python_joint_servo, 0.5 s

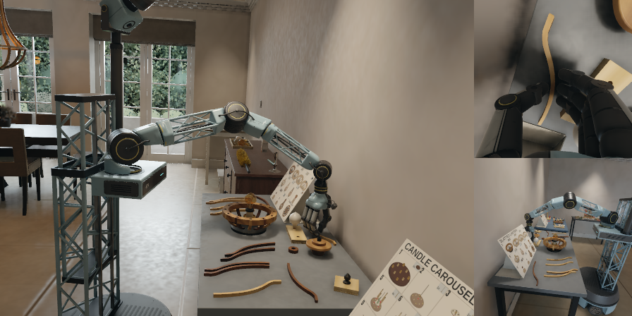R joints -31 71 -40 63 45 60 137, 901 184 37, 0 1 -100, -84 -55 -1, 15, tips 0 -20 176, 30 18 178, 0 18 178, -30 18 178. Torso joints 493. Base. Camera 655 -1475 674, -8 98 -20, 99 10 5
arm.servo_j([-0.541, 1.247, -0.692, 1.099, 0.785, 1.040, 2.383])
arm.gripper.move(0.015)
arm.move_thumb(0.000, -0.020, 0.176)
arm.move_index(0.030, 0.018, 0.178)
arm.move_middle(0.000, 0.018, 0.178)
arm.move_ring(-0.030, 0.018, 0.178)
torso.move(0.493)
base.move(0.000, 0.000, 0.000)

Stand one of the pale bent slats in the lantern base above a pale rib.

arm.servo_j([-0.537, 1.261, -0.685, 1.094, 0.789, 1.027, 2.382])
arm.gripper.move(0.013)
arm.move_thumb(0.000, -0.018, 0.176)
arm.move_index(0.030, 0.017, 0.178)
arm.move_middle(0.000, 0.016, 0.178)
arm.move_ring(-0.030, 0.016, 0.178)
